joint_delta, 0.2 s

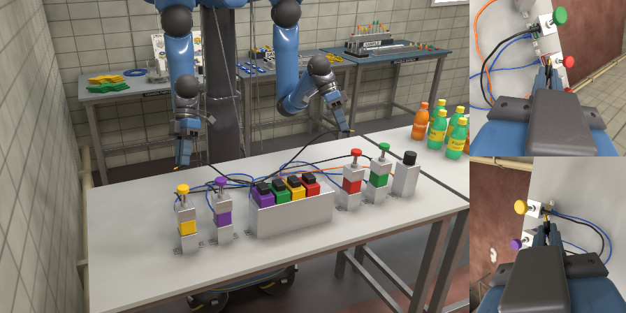R joints 9 7 132 -11 -108 52, 495 -320 1106, 45 -25 -86, -84 -44 -32, 13. L joints -4 4 136 -13 -108 62, 493 236 1120, 54 18 -82, 79 -45 41, 12. Torso joints 778. Base. Camera 1463 -494 1629, -84 29 -47, 34 94 -2

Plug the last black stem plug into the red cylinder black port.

R431478495496510486488 L519490489541514433488 B500500500
